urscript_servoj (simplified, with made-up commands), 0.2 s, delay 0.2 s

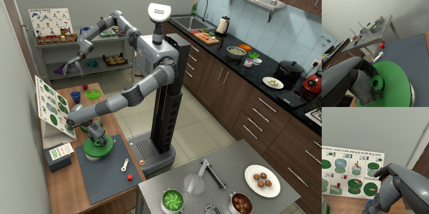R joints 23 103 -36 115 -100 27 -116, 529 -279 1054, 16 46 -88, 95 -32 0, 90, tips 17 -7 124, 28 100 125, 6 100 125, -13 40 66. L joints 80 41 -104 60 -84 97 -16, 537 239 899, -2 2 -100, 67 -75 -3, 38, tips 15 -20 123, 26 -74 125, 6 -75 124, -13 -42 57. Torso joints 733. Base. Camera 697 1022 1892, -45 -60 -66, -86 50 12
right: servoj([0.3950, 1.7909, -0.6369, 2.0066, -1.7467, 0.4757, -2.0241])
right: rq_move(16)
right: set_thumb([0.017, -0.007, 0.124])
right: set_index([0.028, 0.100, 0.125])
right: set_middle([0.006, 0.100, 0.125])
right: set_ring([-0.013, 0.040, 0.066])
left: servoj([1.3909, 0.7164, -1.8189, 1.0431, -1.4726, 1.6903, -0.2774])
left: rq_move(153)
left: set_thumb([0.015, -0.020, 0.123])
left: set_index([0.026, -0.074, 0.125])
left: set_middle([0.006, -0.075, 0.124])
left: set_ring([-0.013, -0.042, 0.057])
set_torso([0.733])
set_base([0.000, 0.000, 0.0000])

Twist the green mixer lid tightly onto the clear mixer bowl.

right: servoj([0.3936, 1.7941, -0.6370, 2.0085, -1.7464, 0.4729, -2.0227])
right: rq_move(15)
left: servoj([1.3850, 0.7066, -1.6917, 0.9308, -1.2082, 1.8459, 0.1306])
left: rq_move(194)
left: set_thumb([0.023, -0.070, 0.099])
left: set_index([0.024, -0.046, 0.116])
left: set_middle([0.006, -0.048, 0.113])
left: set_ring([-0.013, -0.043, 0.056])
set_base([0.000, 0.000, -0.0004])
